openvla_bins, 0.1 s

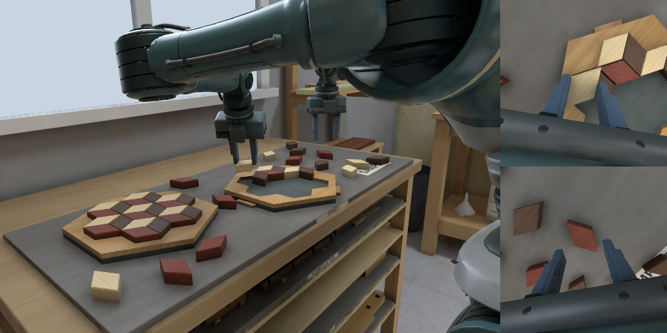R 234 -95 1139, 3 96 28, 100 -4 5, 51. L -12 -19 895, 10 78 61, 98 4 -20, 35. Base. Camera 314, -2 -96 -28

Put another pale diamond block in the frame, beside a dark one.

128 134 130 130 130 128 117 128 132 129 128 128 128 1 128 128 128
